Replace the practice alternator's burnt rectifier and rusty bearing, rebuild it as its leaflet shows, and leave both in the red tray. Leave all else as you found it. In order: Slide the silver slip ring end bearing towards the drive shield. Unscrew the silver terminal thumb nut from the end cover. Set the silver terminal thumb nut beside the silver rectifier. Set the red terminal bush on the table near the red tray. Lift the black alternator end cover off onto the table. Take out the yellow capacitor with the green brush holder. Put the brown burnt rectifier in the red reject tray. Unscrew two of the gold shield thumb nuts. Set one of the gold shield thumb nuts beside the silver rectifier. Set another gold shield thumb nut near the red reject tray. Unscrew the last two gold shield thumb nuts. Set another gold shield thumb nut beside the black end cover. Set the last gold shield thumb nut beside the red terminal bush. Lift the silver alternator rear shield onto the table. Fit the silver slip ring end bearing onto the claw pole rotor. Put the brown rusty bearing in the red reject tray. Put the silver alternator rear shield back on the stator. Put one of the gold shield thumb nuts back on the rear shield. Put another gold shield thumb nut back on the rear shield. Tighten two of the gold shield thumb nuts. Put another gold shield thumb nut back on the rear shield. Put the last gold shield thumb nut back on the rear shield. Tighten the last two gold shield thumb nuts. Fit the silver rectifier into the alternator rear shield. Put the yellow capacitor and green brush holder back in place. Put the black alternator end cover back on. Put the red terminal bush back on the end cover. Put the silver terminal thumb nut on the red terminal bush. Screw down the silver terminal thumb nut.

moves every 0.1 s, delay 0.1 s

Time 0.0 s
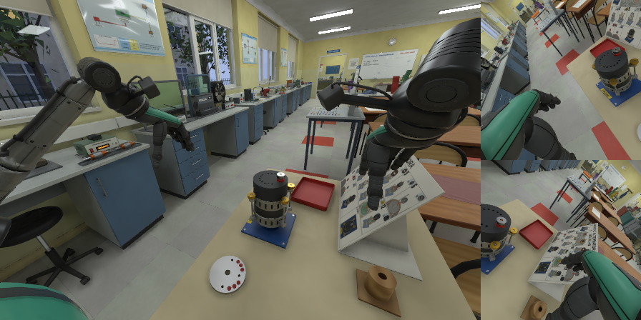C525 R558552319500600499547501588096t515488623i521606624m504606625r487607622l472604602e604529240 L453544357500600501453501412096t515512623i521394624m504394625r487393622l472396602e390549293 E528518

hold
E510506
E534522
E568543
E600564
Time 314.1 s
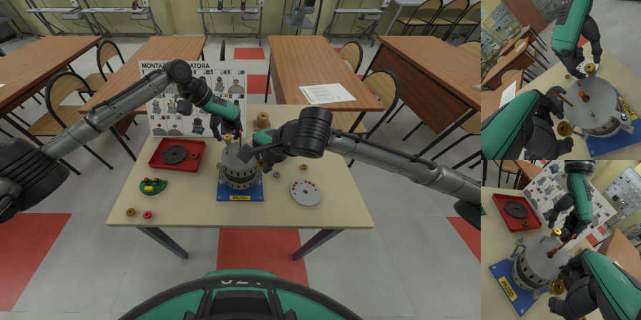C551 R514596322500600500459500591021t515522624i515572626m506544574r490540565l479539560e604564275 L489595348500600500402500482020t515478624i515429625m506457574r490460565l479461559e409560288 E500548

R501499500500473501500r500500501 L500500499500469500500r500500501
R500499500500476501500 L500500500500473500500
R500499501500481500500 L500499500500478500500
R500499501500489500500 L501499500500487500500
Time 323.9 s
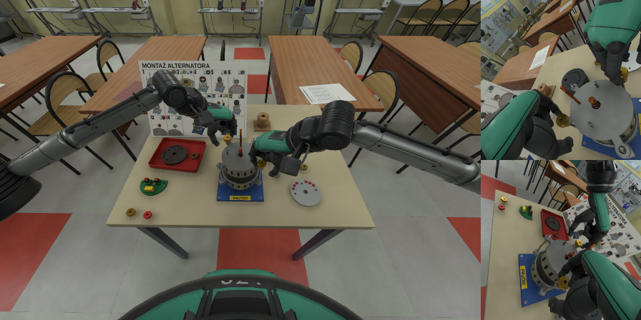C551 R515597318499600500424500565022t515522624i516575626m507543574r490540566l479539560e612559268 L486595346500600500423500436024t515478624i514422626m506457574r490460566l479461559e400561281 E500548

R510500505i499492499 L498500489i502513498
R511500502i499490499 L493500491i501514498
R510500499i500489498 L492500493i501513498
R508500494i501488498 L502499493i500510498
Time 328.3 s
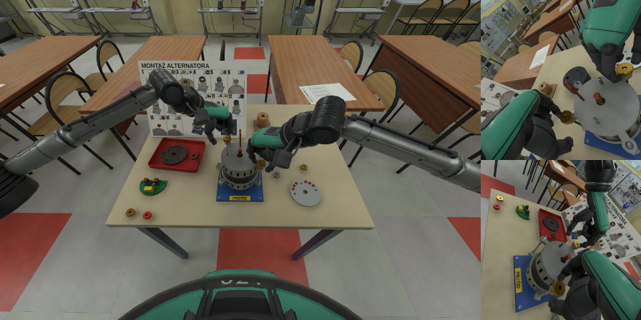C551 R513597319500600500424500565019t515522624i515569625m507543574r490540566l479539560e610560270 L484596348500600500423500437022t515478624i515425626m506457574r490460566l479461559e400560281 E500548

R507500501 L509500492i501506499
R505500508 L507500491i502508499
R506500508i499496500 L504500490i502510499
R508500507i498494500 L501500489i502511499
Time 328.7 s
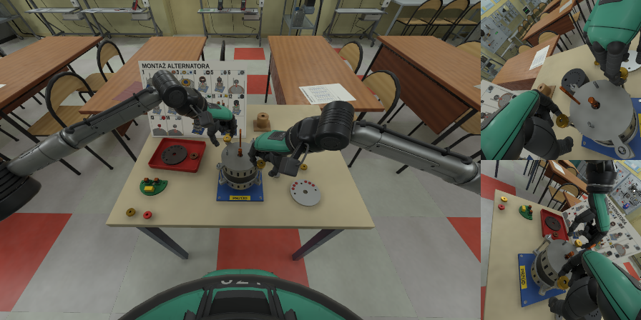C551 R515597318499600500424500565022t515522624i516576625m507543574r490540566l479539560e611559268 L486595346500600500423500436023t515478624i514422626m506457574r490460566l479461559e400560281 E500548

R510500505 L498500488i502513499
R511500502i499491499 L494500490i502514498
R510500499i501489499 L492500493i501514498
R508500495i502488499 L502500493i500510498
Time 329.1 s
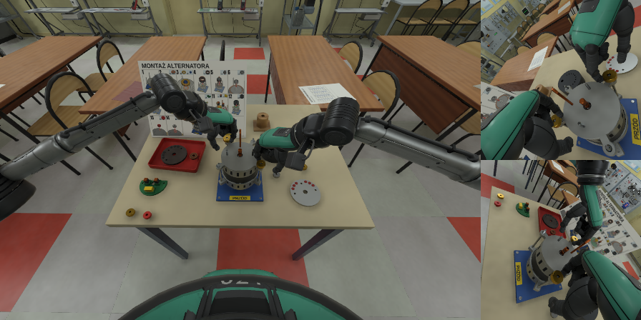C551 R518597320500600500424500565023t515522624i513578626m507543574r490540566l479539560e613558267 L486595342500600500422500437021t515478624i516427626m506457574r490460566l479461559e398560280 E500548

R506500493i502487498 L514500495
R506500503i502487498 L513500512i499496501
R503500514i502489498 L504499529i499493501
R485499510i501496499e489504516 L499499524i499493501
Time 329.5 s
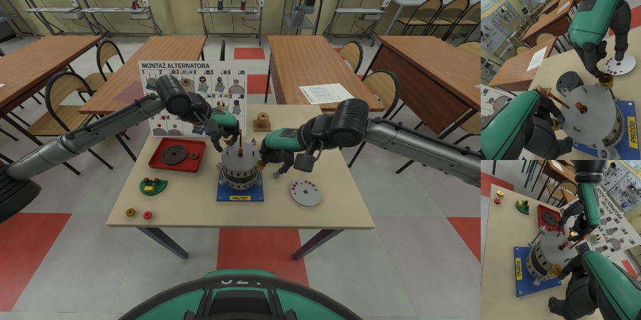C551 R522597320500600500424500565019t515522624i515568625m507543574r490540566l479539560e615556264 L489596342500600500423500437016t515478624i516436624m506457574r490460566l479461559e400561281 E500548

R469499497i500505501 Li499495501
R475499494i499507501
R488499494i500507501 L498499499i500499500
hold
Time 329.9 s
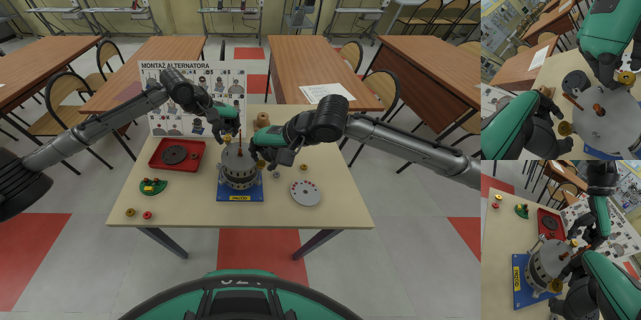C551 R514597321500600500424500565019t515522624i515568625m507543574r490540566l479539560e609559271 L489596348500600500423500437020t515477624i515428626m506457574r490460566l479461559e403561283 E500548

R501500499i500501500
hold
hold
L493500504
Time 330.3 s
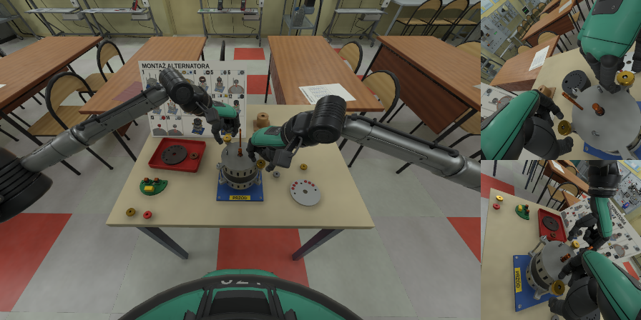C551 R513597321500600500424500565020t515522624i515572625m507543574r490540566l479539560e609559272 L488595349500600500423500437020t515478624i515428625m506457574r490460566l479461559e403561284 E500548

R499499498 L487500506
R498499492 L486500499e490495494
R498500486 L490500492
R503500486 L497499491
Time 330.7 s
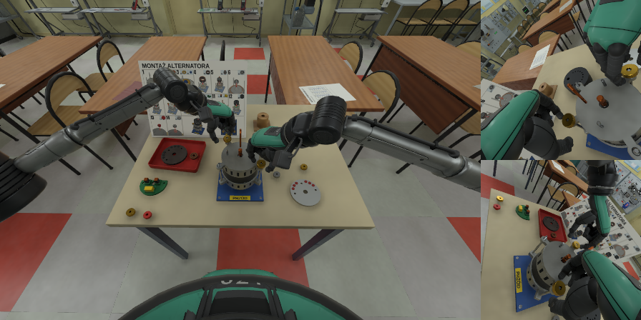C551 R513597320500600500424500565020t515522624i515572625m507543574r490540566l479539560e609559271 L484596349500600500423500437020t515478624i515428625m506457574r490460566l479461559e401560282 E500548

R509500490 L505500493i500502500
R509499499 L508500494i501505500
R506500506 L509500492i501506500
R506500508 L507500490i502508499
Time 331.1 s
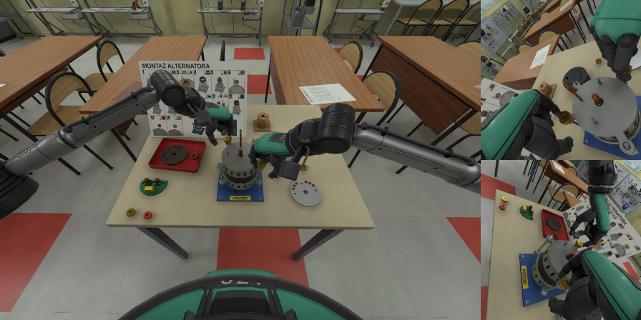C551 R515597316500600500424500565021t515522624i516574625m507543574r490540566l479539560e612558268 L485596347500600500423500436023t515478624i514423626m506457574r490460566l479461559e400560281 E500548

R507500508i499496500 L505500490i502510499
R509500507i499494500 L502500489i502512498
R510500506i499491499 L498500489i502514498
R511500503i499489499 L493500491i502514498
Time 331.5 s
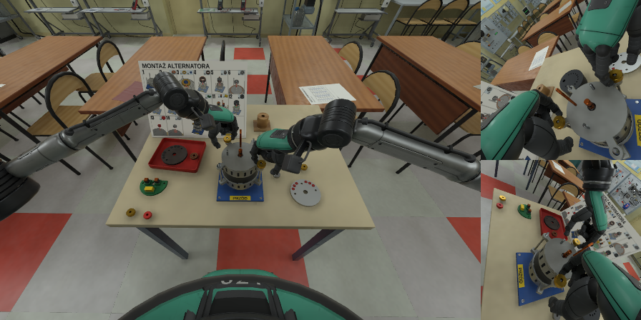C551 R517597319500600500424500565024t515522624i515578626m507543574r490540566l479539560e612558268 L487596344500600500423500437023t515478624i515422626m506457574r490460566l479461559e399560281 E500548

R510500499i500487498 L492500493i501513498
R508500494i501487498 L502500493
R506500493 L515500495i499502500
R505500503i502490498 L514500516i499494501
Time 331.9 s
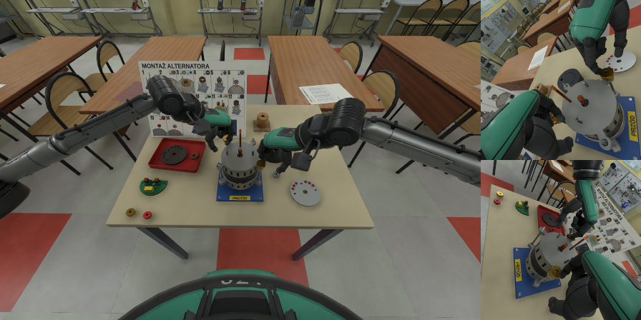C551 R521597320500600501424500565021t515522624i514574625m507543574r490540566l479539560e615556265 L486596341500600500423500437016t515478624i517436624m506457574r490460566l479461559e397560279 E500548

R502499514i501493499 L502499536i499493501
R481499510i500500501 L487499524i499494501
R463500496i500506501 L478500502i499497501
R476500483 L486500493
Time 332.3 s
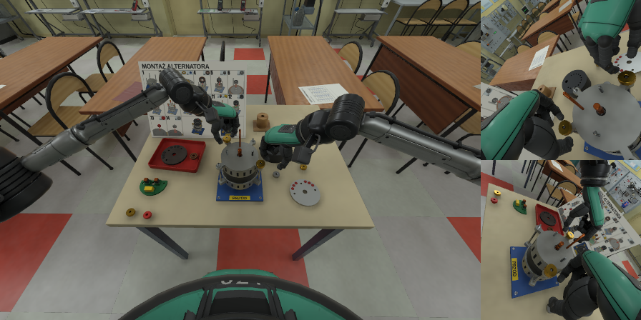C551 R519597323500600500424500565017t515522624i515565624m507543574r490540566l479539560e612557268 L487596349500600500423500437019t515477624i516430625m506457574r490460566l479461559e402561283 E500548

R500499476i500504500 L500499493i500501500
R511499487 L508499493
R508500501 L509499492i501506499
R505501508 L507499491i502508499
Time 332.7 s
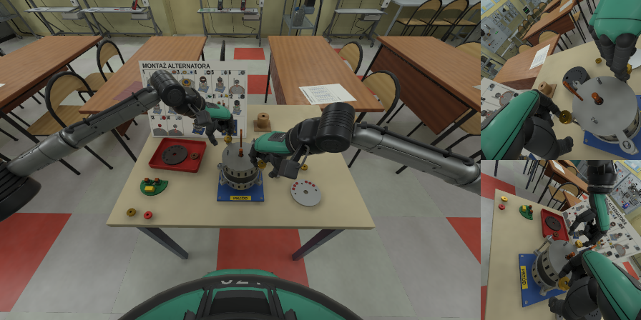C551 R515597316500600500424500565022t515522624i515575626m507543574r490540566l479539560e612559268 L485596347500600500423500436023t515478624i513423626m506457574r490460566l479461559e400561281 E500548

R506500508i499494500 L504500490i503510499
R508500507i499492499 L501500489i503511498
R510500505i499491499 L498500488i502513498
R511500502i500489499 L494500490i501514498
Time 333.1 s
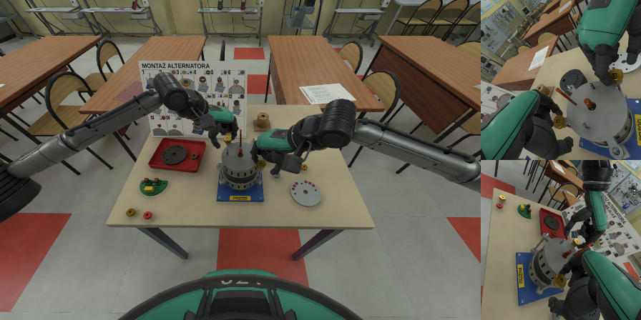C551 R517597319500600500424500565023t515522624i515578626m507543574r490540566l479539560e612558268 L487596344500600500423500437023t515478624i515422626m506457574r490460566l479461559e400561280 E500548

R511500499i501488499 L492499493i500513498
R508500494i502487498 L503499493
R506500493i502488498 L515499495i499503499e507499508
R505500504i502489498 L514499516i499495501
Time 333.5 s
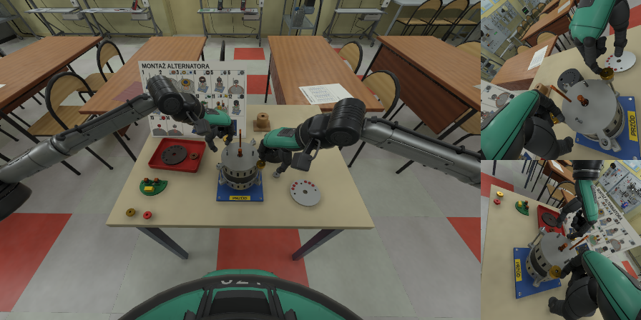C551 R521597320500600501424500565021t515522624i514574626m507543574r490540566l479539560e615557265 L486596340500600500423500437016t515478624i516436624m506457574r490460566l479461559e398561279 E500548

R501499514e497499507 L502499536i499493502
R481499510i500501500e486505519 L487500524i499493501
R463501496i500506501 L478501502
R476500482i499507501 L486500493
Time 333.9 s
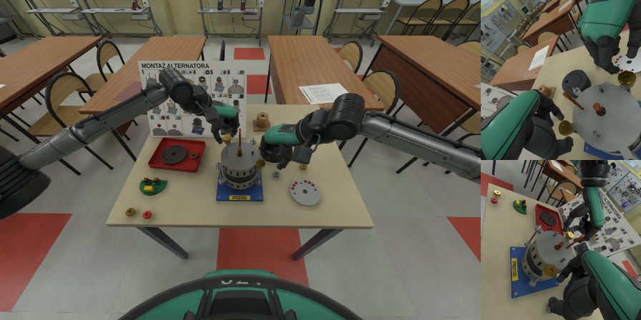C551 R519597323500600500424500565016t515522624i516564624m507543574r490540566l479539560e612557268 L487595349500600500423500437019t515477624i515430625m506457574r490460566l479461559e401560283 E500548

R500499476i500505501 L499499493i500501500
R511499488 L507499493i501504500
R508500501 L509499492i501506500
R505500507i500496499 L508500490i502508500
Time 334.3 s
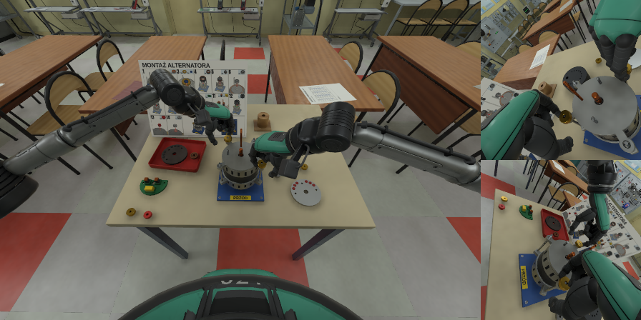C551 R515597316500600500424500565022t515522624i515576626m507543574r490540566l479539560e612558268 L485595347500600501423500436023t515478624i513423626m506457574r490460566l479461559e400560281 E500548

R506500508i499494499 L505501489i502510499
R508500507i499492499 L501500489i503512499
R510500505i499491499 L498500489i502513498
R511500502i500489499 L494500490i502515498
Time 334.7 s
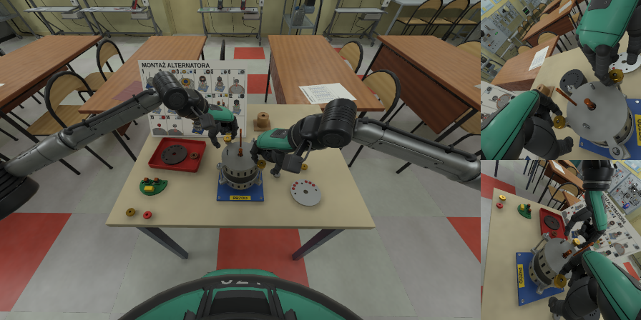C551 R517597319500600500424500565023t515522624i515578626m507543574r490540566l479539560e613558268 L487595344500600500423501437024t515478624i515421626m506457574r490460566l479461559e399560281 E500548

R511500499i501487499 L492500492i501515498
R508499494i501487499 L502500492i500514498
R505499493i502488498 L513500495i500509498
R505500504 L513500515i499497500
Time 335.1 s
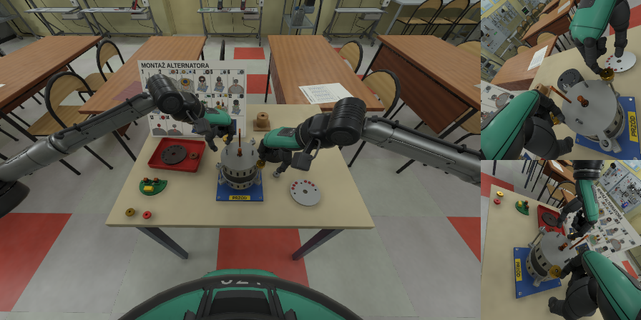C551 R521597320500600501424500565021t515522624i514573626m507543574r490540566l479539560e615556265 L486595341500600500423500437017t515478624i517436624m506457574r490460566l479461559e397560279 E500548

R502500514 L502499536i499492501
R481500510i500501500 L488499525
R463500496i500506501 L478500503i499494501
R476499483i500507501 L485500492i499498501
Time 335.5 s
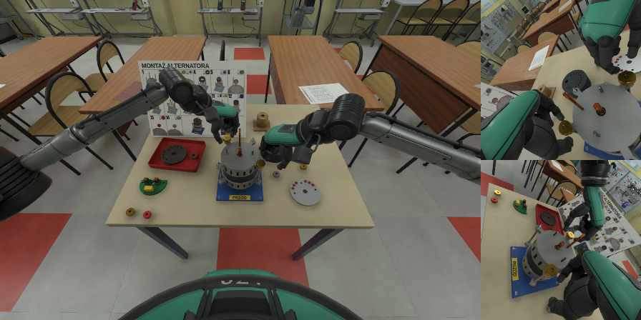C551 R519597323500600500424500565017t515522624i516564624m507543574r490540566l479539560e612557268 L487595349500600500423500437019t515477624i516431625m506457574r490460566l479461559e402560283 E500548

R500499476i500505501 L499499492
R510499487i500502501 L507499493
R507500501 L509500493i501508499
R505501508 L506501492i502510499
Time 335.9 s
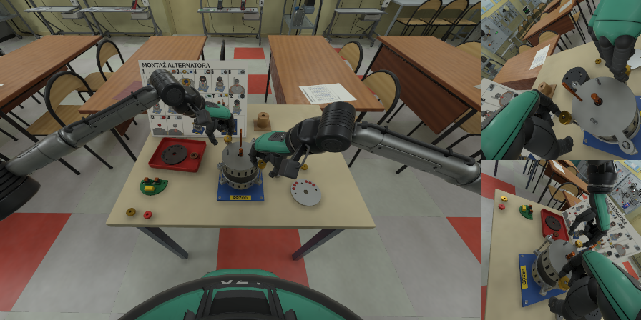C551 R515597316500600501424500565022t515522624i515576626m507543574r490540566l479539560e612559268 L485595347500600500423500436023t515478624i513422626m506457574r490460566l479461559e400560281 E500548

R506500508i499494499 L504501490i503511498
R508500507i498492499 L502500488i503512498
R510500505 L499500486i503514498
R512499502i499490498 L494500490i502515498
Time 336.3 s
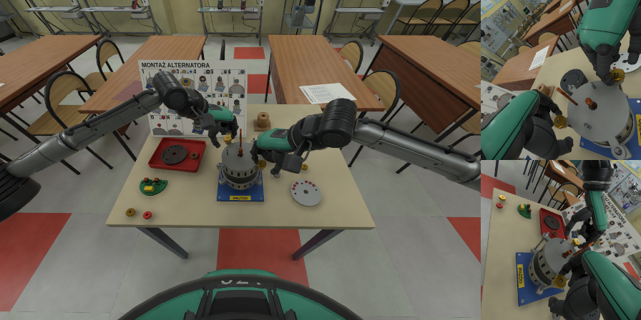C551 R517597319500600500424500565023t515522624i515577626m507543574r490540566l479539560e612558267 L487595344500600500423501436023t515478624i515422626m506457574r490460566l479461559e400561280 E500548

R511499498i501488498 L492500492i501516498
R508500494i502487498 L502499493i500511498
R506500493i502487498 L515499494i499502500e507499507
R506500504i502487498 L513499512i499494501
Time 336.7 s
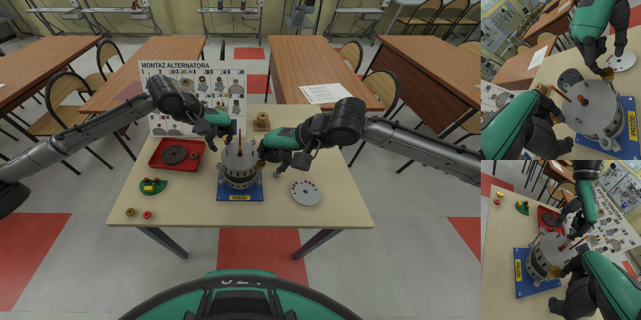C551 R521597320500600501424500565022t515522624i514575625m507543574r490540566l479539560e615556265 L486596340500600500423500437016t515478624i517437624m506457574r490460566l479461559e398561279 E500548

R503500514e497498506 L503499529i499491502
R485499509i501498500 L499499524i499493501
R468500497i500506501 L498500510
R474500494i499508501
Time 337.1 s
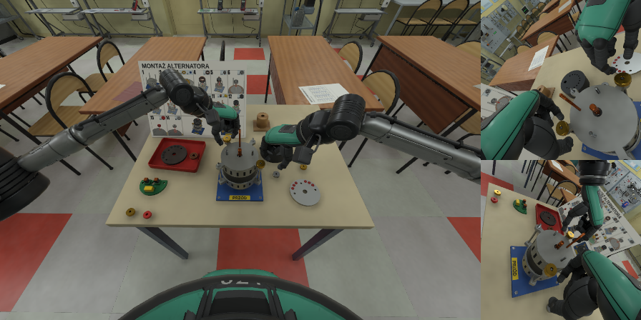C551 R520597323500600500424500565016t515522624i516563624m507543574r490540566l479539560e613557268 L489596348500600500423500437019t515478624i516430625m506457574r490460566l479461559e402560284 E500548

R487499494i500507501
hold
hold
Ri500500501
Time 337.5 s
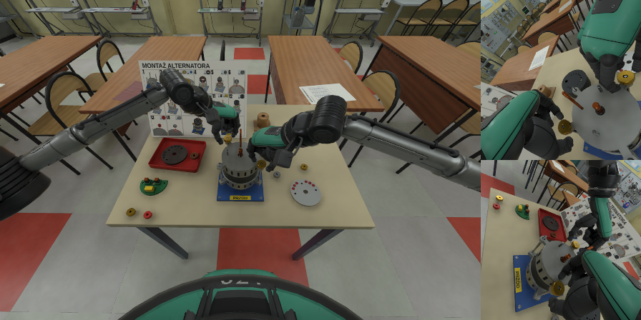C551 R514597321500600500424500565020t515522624i515572625m507543574r490540566l479539560e609559272 L489596349500600500423500437020t515478624i515429625m506457574r490460566l479461559e403560284 E500548

Ri500499500
R498500496i500499500
R496500488
R500500485
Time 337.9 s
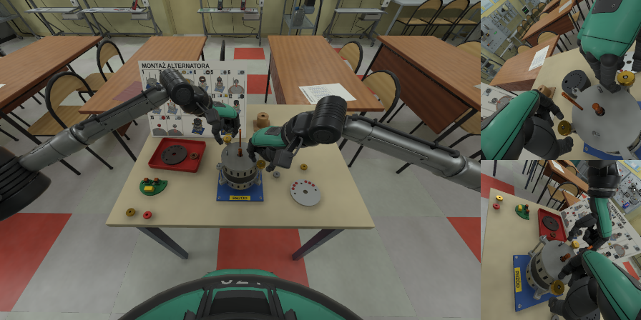C551 R513597321500600500424500565020t515522624i515571625m507543574r490540566l479539560e609559271 L489596348500600500423500437020t515478624i515429625m506457574r490460566l479461559e403560284 E500548

R507500488
R510500496
R507500503
R505500508
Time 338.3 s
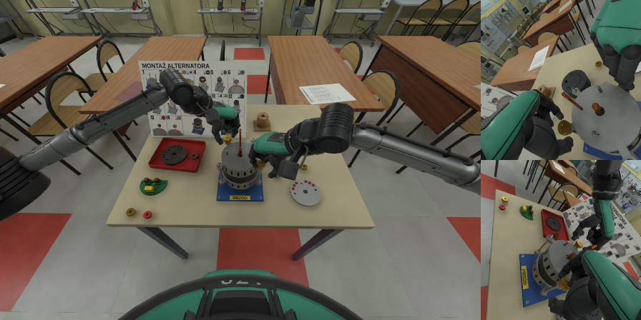C551 R515597316500600500424499565022t515522624i515575626m507543574r490540566l479539560e612558268 L489596349500600500423500437020t515478624i515429625m506457574r490460566l479461559e403560284 E500548

R506500509i499495499
R508500509
R511500508i498493499
R512500506i498491499
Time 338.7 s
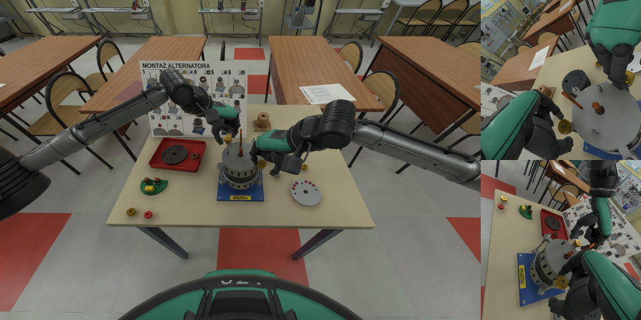C551 R516597319500600500423500564023t515522624i516577626m507543574r490540566l479539560e612558268 L489596349500600500423500437020t515478624i515429625m506457574r490460566l479461559e403560284 E500548

R513501502i499488499
R512501497i501487498
R509500492i502487498
R506499497i502489498
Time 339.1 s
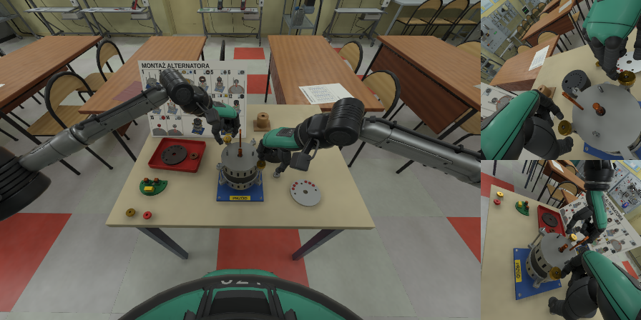C551 R521597320500600500424500565022t515522624i514574626m507543574r490540566l479539560e614556265 L489596348500600500423500437020t515478624i515429625m506457574r490460566l479461559e403560283 E500548

R505499510
R492499514i500498500
R468500503i500505501
R467501489i499507501
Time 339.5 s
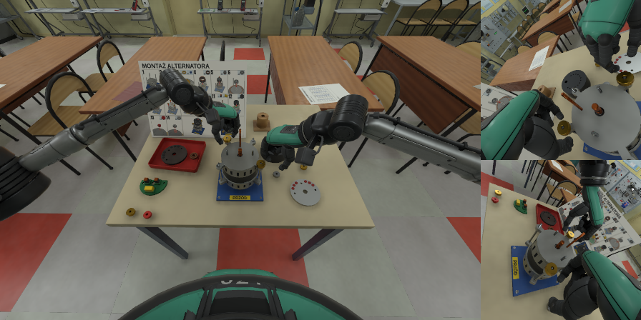C551 R521597323500600500424500565017t515522624i516564624m507543574r490540566l479539560e614557267 L489596349500600500423500437020t515478624i515429625m506457574r490460566l479461559e403560284 E500548

R489500478i500505501
R507499482
R509499494
R506500505e503495500
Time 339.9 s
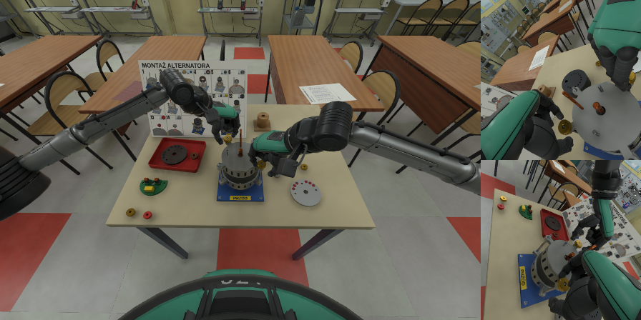C551 R515597317500600500424500565022t515522624i515575626m507543574r490540566l479539560e612559268 L489596348500600500423500437020t515478624i515429625m506457574r490460566l479461559e403560284 E500548

R506501509i500493499
R508501509
R510500508i499492499
R513500506i499490498
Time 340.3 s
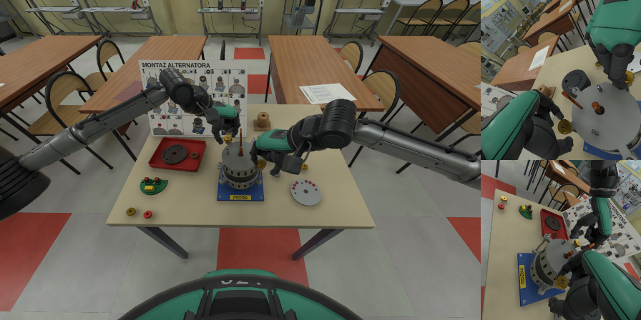C551 R516597318500600500423500564023t515522624i516577626m507543574r490540566l479539560e613557268 L489595348500600500423500437020t515478624i515429625m506457574r490460566l479461559e403560284 E500548

R514500504i499488498
R514501499i499485498
R510501492i501485498
R506500497
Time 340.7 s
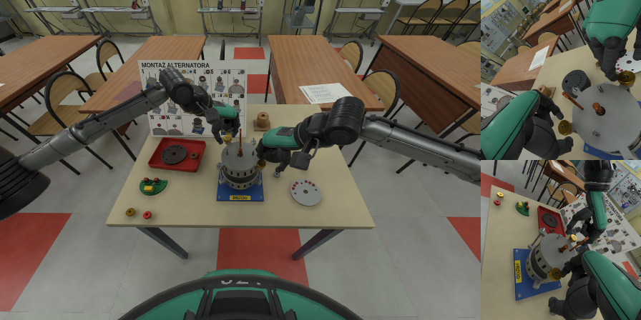C551 R521597320500600500424500565022t515522624i514574625m507543574r490540566l479539560e614556265 L489595348500600500423500437020t515478624i515429625m506457574r490460566l479461559e403560283 E500548

R504499511i501491498
R492499515i500502501
R469500503i500507501
R468500489
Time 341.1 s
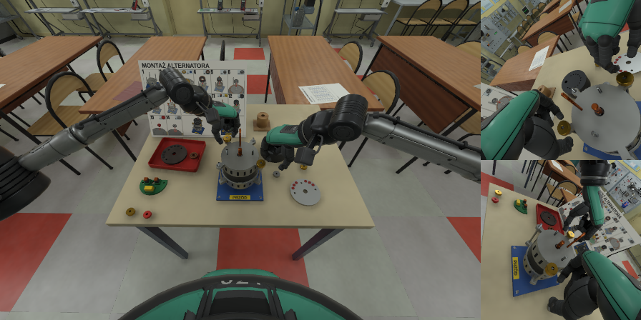C551 R521597323500600500424500565016t515522624i515564624m507543574r490540566l479539560e614556267 L489595349500600500423500437020t515478624i515429625m506457574r490460566l479461559e403560284 E500548

R490500478i500504501
R507499482
R508499495
R506500505
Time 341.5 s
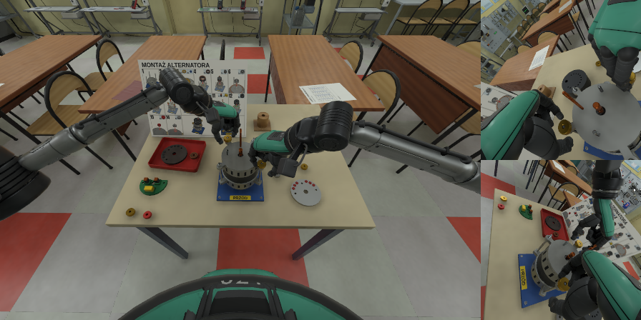C551 R515597317500600500424500565022t515522624i515575626m507543574r490540566l479539560e612558268 L489595348500600500423500437020t515478624i515429625m506457574r490460566l479461559e403560284 E500548

R506500509i500494499
R508500509i499493498
R511500509i498493498
R514500509
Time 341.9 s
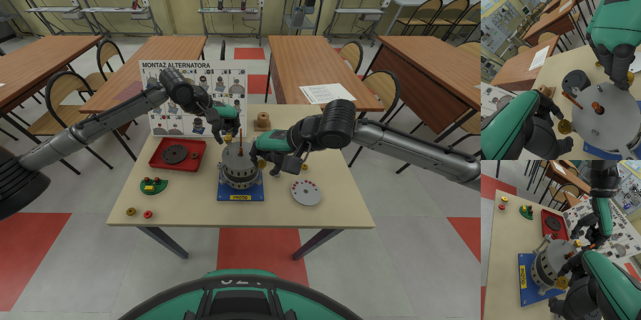C551 R516597318499600500423500564022t515522624i517575626m507543574r490540566l479539560e613558268 L489595348500600500423500437020t515478624i515429625m506457574r490460566l479461559e403560284 E500548

R517500508i498491499
R515501501i499486498
R511501493i500485498
R507500496i501486498
